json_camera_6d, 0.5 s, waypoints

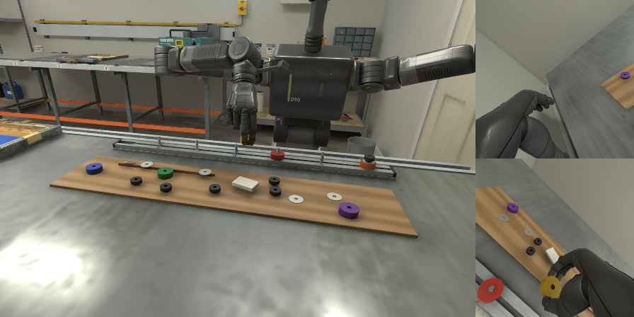R 27 -55 711, -2 91 42, -4 42 -91, 31, tips 15 21 124, 24 66 125, 6 67 125, -10 42 56, -22 41 51. L 563 -231 532, -3 91 42, 20 -41 89, 96, tips 15 12 123, 21 -106 124, 4 -106 125, -13 -107 122, -28 -104 102. Base. Camera 337, 2 -91 -42
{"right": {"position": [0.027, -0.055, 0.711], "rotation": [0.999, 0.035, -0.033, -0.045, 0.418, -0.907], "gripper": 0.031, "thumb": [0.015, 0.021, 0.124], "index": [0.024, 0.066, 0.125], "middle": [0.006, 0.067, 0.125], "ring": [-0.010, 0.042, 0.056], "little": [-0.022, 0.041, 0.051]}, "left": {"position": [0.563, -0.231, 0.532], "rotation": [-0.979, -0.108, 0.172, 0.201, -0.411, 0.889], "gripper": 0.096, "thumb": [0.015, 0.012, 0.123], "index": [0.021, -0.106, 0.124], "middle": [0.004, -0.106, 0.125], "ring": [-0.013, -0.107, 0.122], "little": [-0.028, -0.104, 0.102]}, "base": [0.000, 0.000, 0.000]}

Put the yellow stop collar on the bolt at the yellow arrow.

{"right": {"position": [-0.131, -0.084, 0.783], "rotation": [0.994, 0.064, -0.086, -0.105, 0.415, -0.904], "gripper": 0.016, "thumb": [0.016, 0.031, 0.123], "index": [0.023, 0.060, 0.124], "middle": [0.006, 0.062, 0.124], "ring": [-0.010, 0.042, 0.056], "little": [-0.021, 0.040, 0.052]}, "left": {"position": [0.562, -0.232, 0.533], "rotation": [-0.979, -0.107, 0.172, 0.201, -0.411, 0.889], "gripper": 0.096, "thumb": [0.015, 0.012, 0.123], "index": [0.021, -0.106, 0.124], "middle": [0.004, -0.106, 0.125], "ring": [-0.013, -0.107, 0.122], "little": [-0.028, -0.104, 0.102]}, "base": [0.000, 0.000, 0.000]}
